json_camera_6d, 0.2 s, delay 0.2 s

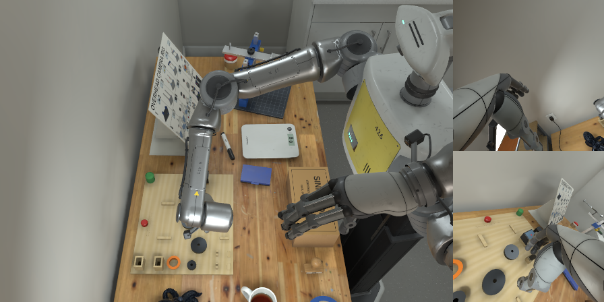R -81 220 1225, 1 59 80, -40 -74 55, 59, tips 12 13 134, 26 89 136, 7 89 135, -11 43 72. L 147 114 623, -47 61 64, 86 17 48, 104, tips 9 10 133, 25 -112 135, 6 -113 135, -11 -113 131. Base. Camera 1229, 0 -59 -81
{"right": {"position": [-0.081, 0.220, 1.225], "rotation": [-0.917, 0.326, -0.229, -0.398, -0.736, 0.547], "gripper": 0.059, "thumb": [0.012, 0.013, 0.134], "index": [0.026, 0.089, 0.136], "middle": [0.007, 0.089, 0.135], "ring": [-0.011, 0.043, 0.072]}, "left": {"position": [0.147, 0.114, 0.623], "rotation": [-0.186, -0.778, 0.600, 0.861, 0.166, 0.482], "gripper": 0.104, "thumb": [0.009, 0.010, 0.133], "index": [0.025, -0.112, 0.135], "middle": [0.006, -0.113, 0.135], "ring": [-0.011, -0.113, 0.131]}, "base": [0.000, 0.000, 0.000]}

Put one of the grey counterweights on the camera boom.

{"right": {"position": [-0.094, 0.282, 1.231], "rotation": [-0.847, 0.429, -0.315, -0.532, -0.679, 0.507], "gripper": 0.059, "thumb": [0.013, 0.013, 0.134], "index": [0.025, 0.089, 0.136], "middle": [0.007, 0.089, 0.135], "ring": [-0.011, 0.043, 0.072]}, "left": {"position": [0.147, 0.114, 0.623], "rotation": [-0.185, -0.778, 0.600, 0.861, 0.167, 0.481], "gripper": 0.104, "thumb": [0.009, 0.010, 0.133], "index": [0.025, -0.112, 0.135], "middle": [0.006, -0.113, 0.135], "ring": [-0.011, -0.113, 0.131]}, "base": [0.000, 0.000, 0.000]}
